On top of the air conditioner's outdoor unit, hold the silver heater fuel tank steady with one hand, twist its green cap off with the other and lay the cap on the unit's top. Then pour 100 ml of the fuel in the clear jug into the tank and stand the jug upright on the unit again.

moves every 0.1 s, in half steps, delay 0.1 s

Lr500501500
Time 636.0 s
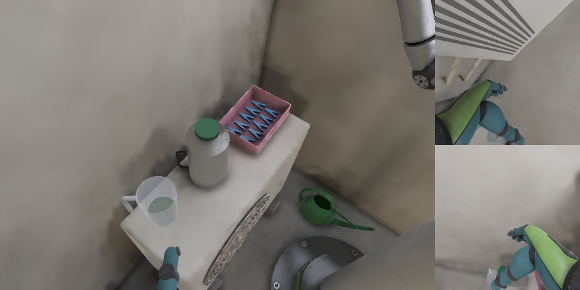C557 R547595417430530435440524576096t515488623i521606624m504606625r487607622l472604602e643640400 L476587263471528591589473537096t515512623i521394624m504394625r487393622l472396602e553639205

R492508493505500496500i500499500m500499500r500499500 L498512514496506505500t500494501i500506501m500506500r500506500l500504502
R480520483510500490500 L495532536491516512500t500489501i500511501m500512500r500512500l500509504
R467530473514500485500t500504501i500498501m500498500l500499500 L492552556486524518500t500488501i500512501m500512500r500512500
R458536464517500482500t500501500i500499500m500499500 L489562568484528522500t500487500i500512500m500512500r500512500
R453540461519500478500t500501500m500499500r500499500l500499501 L490566576483530523500t500488500i500511500m500512500r500512500l501506503
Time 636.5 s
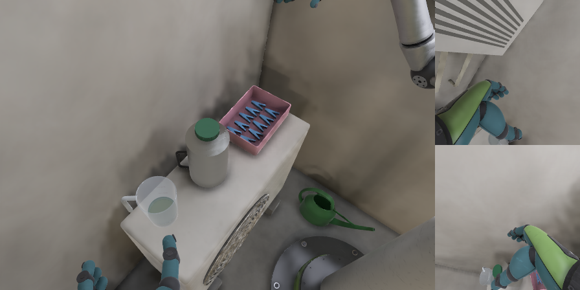C557 R542600413433540438442523578096t515490624i521604625m504605625r487606622l472603603e642640400 L475595272480533592595485526079t515500624i521406626m504406625r488406622l472404606e556642207

R451542459520500477500t500501500i500499500m500498500r500497500l500499501 L491566577481532524500t500488500i500511500m500512500r500512500l501510503
R451544459522500476500t500501500m500499500r500498500l500499501 L491568577481532524500t500487500i500511500m500512500r500512500l501515502
R451546459522500476500t500502501i500499501m500498500r500498500l500498501 L492568579482534526500t500499500i500500499m500501500r500505500l500510501
R451544459521500479500t500500501m500499500r500500499l500499500 L490568580482534526500t500491499i500505499m500502499r500505500l500507500
R450544457521500479500t500501501m500498500r500499500l500499500 L490568580482532526500t499500500i500503500m500503500l500502500
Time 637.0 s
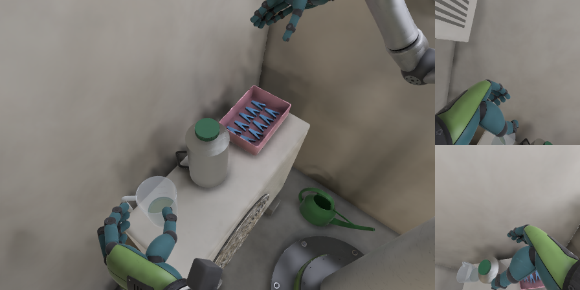C557 R530613402444565448446519582096t515491624i521603625m504603625r488603622l472602604e633636400 L473613293499545589599510496052t515486624i521419625m504419625r488421622l473419609e557645210

R450546457520500477500m500499500e458474501 L490568580481532524500t500497500i500505500r500504500l500504500
R450546457520500477500i500501500l500500501e464460515 L492566579481532524500t500498500i500504500m500504500
R451548459521500479500t500502500r500499500e460460510 L492566579482532526500t501492499i500503500m500501500
R451548459521500479500t500506501i500498500m500498500r500499500l500499501e450470490 L492568579482532526500t502480496i500509499m500504499
R450550457520500477500t500501500i500499500l500501499e442478476 L490568580481532524500t500497500i500501500m500501500
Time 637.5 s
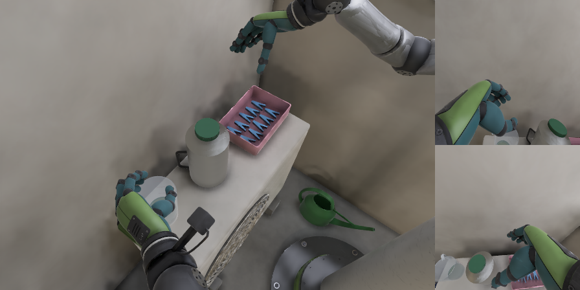C557 R517626391460584463449513585093t515493624i521602625m504602625r488602622l472601604e623629401 L471632314512561578588530464039t515478624i521426625m504424625r488425622l473423609e547642213

R450552457520500477500t500503501i500501500r500499500l500499501 L492566582479534526500t499506501i500498500m500501500
R451554459521500479500t500506501i500501500m500498500 L493566580481532527500t499511502i500496501
R453552461520500480500t500499500i500502499m500499500r500498500 L493566580482532526500
R453554458519500478500t500498499i500500499m500499500l500499500e442470463 L493566580481532524500
R453554458519500478500i500501499m500499500e441454469 L493566580481532524500
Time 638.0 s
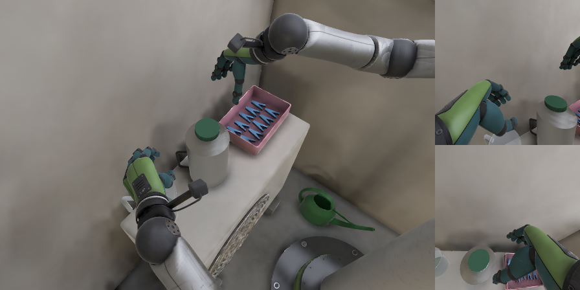C557 R504641381479596480451507587086t515497625i521598627m504599625r488600622l472600605e607623392 L470651336517577562564539434040t515480624i521426625m504425625r488425622l473423609e533641226

R454554459520500480500t500499499r500499500e442446466 L493566580481532524500
R454556462518500481500m500499500r500499500l500500501e438444454 L494566582481534524500
R459550466517500482500t500501500i500505498m500499500r500499500e443450445 L495568579483532523500
R465540471515500486500t500506501m500498500r500499500e451460442 L497570575485528524500
R478526481510500490500t500501500i500506498m500499500l500503499e469474456 L501576564487522520500
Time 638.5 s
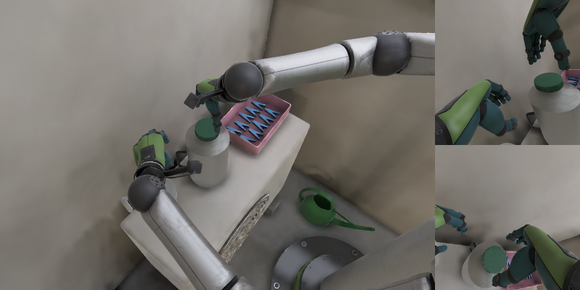C557 R493656371497600497452501588086t515496624i521595627m504598625r488599622l472599605e590609380 L468670357514589543532537413040t515480624i521426626m504425625r488425622l473423609e523642249

R491510492i500504498l501500500 L505586554491514512500
Rl500499501 L507586542495506506500
Rl500498501 L507576530
L505550516
Ri501504498 L502522506500500500500
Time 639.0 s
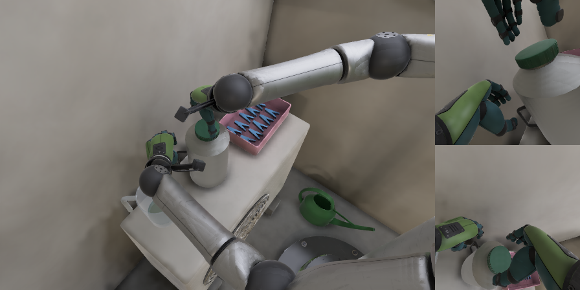C557 R492658370500600500452500588084t515497624i520595627m504597625r488598621l472598606e586606374 L469691368510593536520534408040t515480624i521426626m504425625r488425622l473423609e524643268

Rt500503500i501507498m500499500 L498504501
Rt500509501i500504499m500498500
Rt500499500i500503498m500501500 L500500500
R501508502i500502499m500501500 L503512508
R501520502e501496504 L507532520
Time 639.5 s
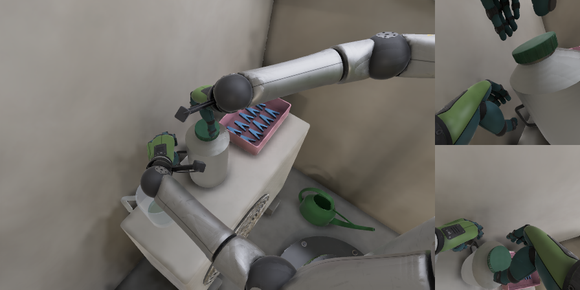C557 R492658370500600500452500588081t515500625i521596627m504597625r488598621l472598606e586606374 L469693369510593536520534408040t515481624i521426626m504425625r488425622l473423609e525644270

R501528502e500496503 L508540524
R501528502e502504499 L507534522t500499500i500501500r500501500
R502528499i500505498 L505524516t500495500i500506500m500504500r500505500l500505500
R503522500t500505501i500506498m500499500 L504518512r500505500
R500514500t500511501i500503499m500497500 L503510508t500495500i500506500m500504500r500505500l500505500
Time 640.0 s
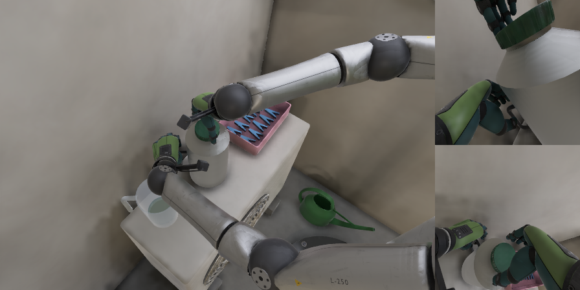C557 R492665370500600500452500588084t515497624i521595627m504597625r488598621l472598606e586607374 L471701375510593537520534408035t515478624i521429626m504427625r488428622l473426609e526643278

R501512502t500515501i500501500m500496500r500497500l500498501 L500504503t500496500i500506500m500504500r500505500l500505500
R500510500t500501499i501503498m500495500r500495500 Lt500496500i500506500m500504500r500505500l500505500
R501510502t500499499i501504498m500495500r500495500l500497501 L500500500t500496500i500506500m500504500r500505500l500505500
R501508502t500493499i500504498m500495500r500495500l500496502 Lt500496500i500506500m500504500r500505500l500505500
Rt500496500i500504498m500495500r500495500 Lt500496500i500506500m500504500r500505500l500505500
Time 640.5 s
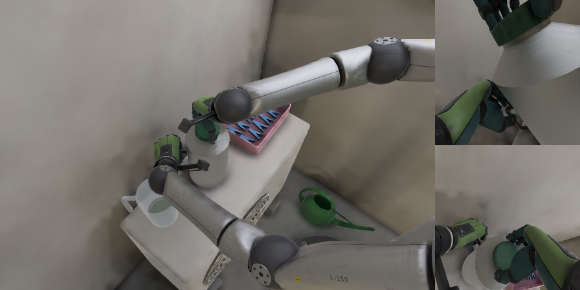C557 R492668370500600500452500588073t515505625i521595627m504591625r488593621l472595607e586608373 L471702375510593537520534408021t515472624i521438626m504433625r488436622l472433609e527643280

Ri500504498m500495500r500495500l500496502 Lt500496500i500506500m500504500r500505500l500505500
Ri500505498m500495500r500495500l500492502 Lt500496500m500504500r500505500l500505500
Ri500509498m500495500r500495500l500496501 Lt500496500m500504500r500505500l500505500
Rt500507501i500505499m500498500r500502500l500502499 Lt500496500m500504500r500503500l500503500
Rt501521500i500496501m500496499 Lt499496500m500504500
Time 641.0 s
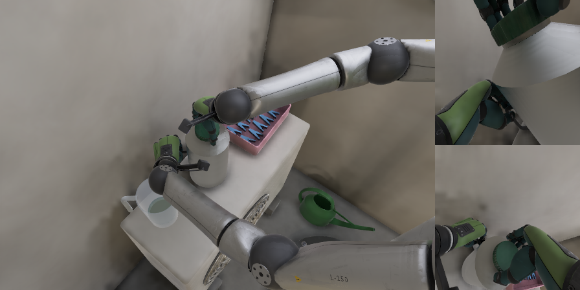C557 R492668370500600500452500588076t515501625i521598626m504586625r488586621l473585610e587609373 L471702375510593537520534408009t516466624i521445626m504440625r488443622l472441609e527643280

Rt502533497i500486503m500492499 Lt499498500m500502500
Rt502533495i500485502m500490498 Lt500494498i500503498
Ri500487501m500485498l499503499 Lt501489497i500509498m500502499r500506500l500506500
Rt501530493i500489499m500480496r500496500l499500500 Lt501490497
Rt501530493m501479496r500495500l500499500 Lt501490496i499508497m500504498
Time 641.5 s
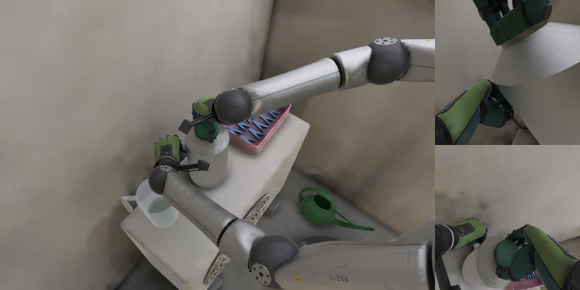C557 R492668370500600500451500587060t516512625i521587628m504588625r488589621l473588610e587609373 L471702375510593536520534408002t515461624i521447626m504442625r487447622l472445610e527643280

Rt501531493 Lt501492497i499507497
Ri499492500m501479497 Lt501495498i499506497m500502499
Lt501496499i499505499
Lt501495498i499505498
Lt501494498
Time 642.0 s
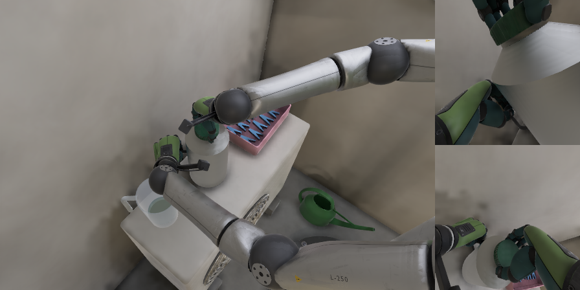C557 R492668370500600500451500587060t516512625i521586628m504588625r488585621l474583611e587609373 L471702375510593537520534408002t515461624i521447626m504442625r488450622l472448609e527643280

hold
R500500500500498500500
R500504500500488500500 Li500506498
R501506502501476502500 Lt501493498
R503506500500466500500 Lt501492498m500503499
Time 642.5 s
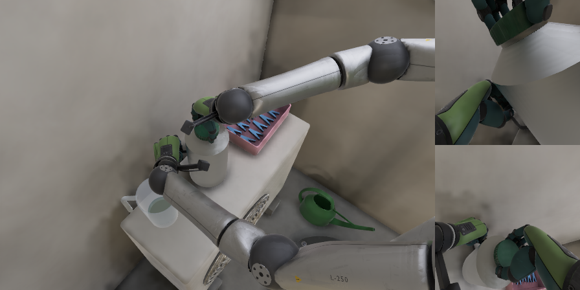C557 R492668370500600500446500584060t516512625i521587628m503587625r488585621l474583611e587609374 L471703375510593536520534408001t515461623i521447625m504442625r488450622l472448609e527643280

R502504499500458500500 L501498502500502500500i499506498
R502504496498450501500t496530494e527502545
R502504493498442501500e529498548 Lt501493498i499504499m500501500
R504504492497432500500t489528494i501489500 Lt502494498i500501499m500499500
R506504491499420498500t486527493m505479496 Lt502495499
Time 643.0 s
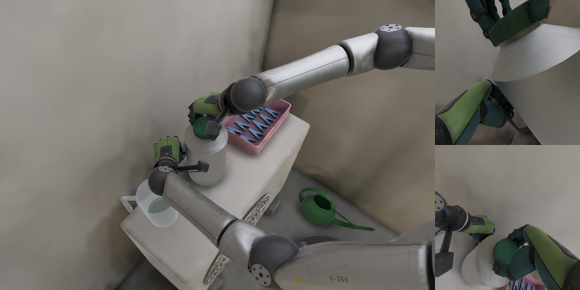C557 R493668371500600501416499555057t525516625i519589627m500587625r488585621l474583611e594610385 L471703374510593536520534408001t514464624i520451624m504445624r488450622l472448609e527643280

R507502490497416500500t483525493i502487500m505478496 Lt501497500i501493501m500500501r500494500l500494500
R507502490497416500500t481526493 Lt501495499
R507500492497418500500e513492520 L499496506t500492499
R506500495497422500500i500492500m504477496r500495500e502486509 Lt500491498
R506498501500424500500t500530494i499496500e492492496 L498498501
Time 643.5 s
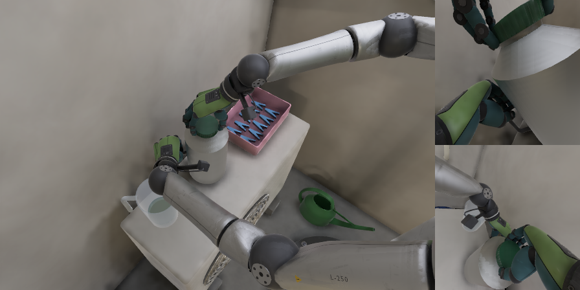C557 R494669371500600501401501486058t508513624i522584627m503588625r488587621l474583611e600608394 L471703375510593536520534408005t515465625i521445625m504444625r488444622l472442609e527643280

R503496500500426500500t503527495i499497500m502485498r500495500l499504499e481496479 Lt500493498
R503496500500432500500t501513499i500499500m501491499r500498500l499502500e470492467 Lt500493498
R502496499500438500500t499500500i501500500m499500500r500501500l500499500e463484458
R502496499500458500500t498499500i500501500m500501500r500502500l501500500e471486465
Rt499499499i500502500m500502500r500503500l501501500 Lt500494498
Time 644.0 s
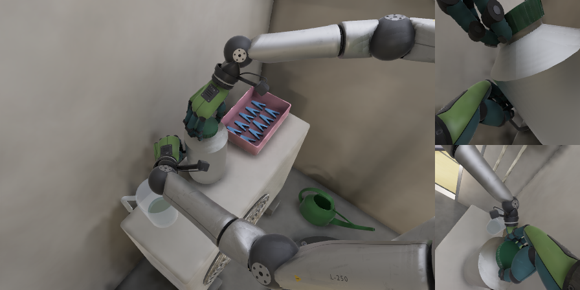C557 R495668371500600500426500432061t508510624i522584627m503588626r488586622l473584611e594606388 L471703375510593536520534408002t515462625i521445625m504444625r488444622l472442609e527643280

R500498500500496500500t499500499i500503500m500503500r500503500
Rt499498500i500504501m500504500r500504500l500503499
R497498500500514500500t503489500i499509500m500507500r500507500l499509497 Lt501496499m500501500
R495498496500534500500t507487500i499511499m501504500r500505500l498510497
R498500497500550500500t507491500i499509498m501501500l499507498 Lm500502499
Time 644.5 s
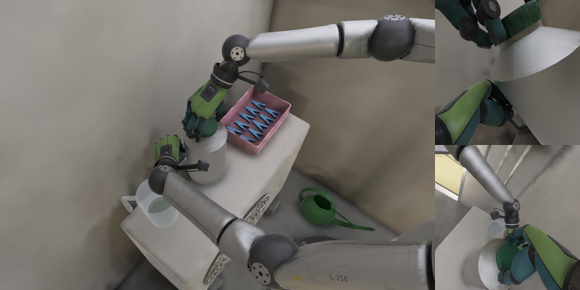C557 R495668371500600500424500435076t508502624i522592628m503595626r488593622l474589609e593605387 L471702375510593536520534408001t514461624i521445625m504443626r488444622l472442609e527643280

R498500497500562500500t505499500l499505498e528500537
R498500497500570500500i500503499e524510525
R495500496498572501500i500501499e514518509 Lt502497499
R495500496498574501500i500503498e504512499 Lm500502499
R496500501500580500500i500499499
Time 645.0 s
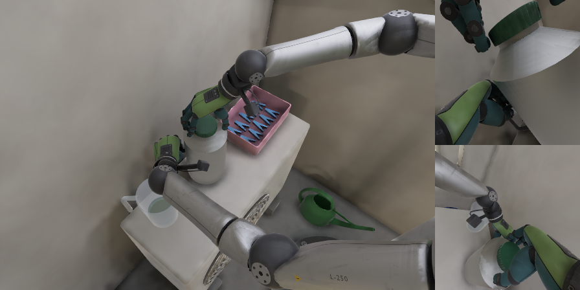C557 R494668370500600500401500489081t515499624i521595627m504594626r488595622l472596607e599607394 L471702375510593536520534408001t515461624i521445625m504444626r488444622l472442609e527643280

R496500501500586500500i500502498 Lm501503499
R496502501500588500500 Lt501498499
R496502501499588498500
R497502502499582498500i500499499e458498439 Lm500503499
R497502502502570499500e461492439
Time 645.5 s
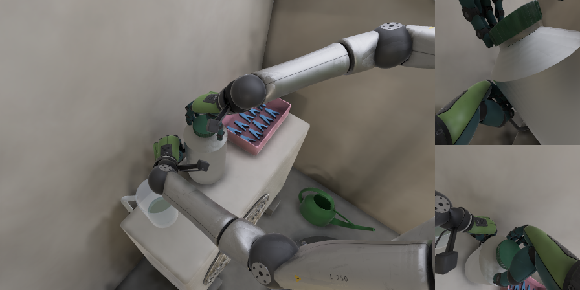C557 R492667370500600499423500563082t515499624i521596625m505595626r488595622l472596607e594609386 L471702375510593536520534408002t515461624i521445625m505445625r488444622l472442609e526643280

R500500503502546499500m499498500
Lt500498500
hold
Rm499498499
R502500499500502500500t500504501i500499500m500499500r500499500l500493502 Lm499502499
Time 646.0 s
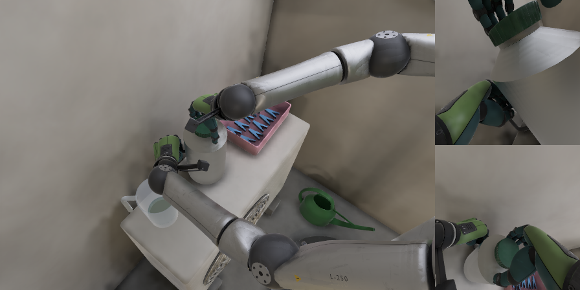C557 R492667371500600500442500582081t515499624i521594625m504595625r488595622l472596607e588608377 L471702375510593536520534408002t515462624i521445625m504445625r488444622l472442609e526643280

R498502507500520500500t500507501i500495500m500500499r500495500l500488503
R492502516500540500500m500501500l500489502
R492500513500534500500t500504500i500501500m500501500r500495500l500493501 Lm500501499
Rt500503500r500495500l500495500 Lt501497499
Rt500503500r500495500l500496500
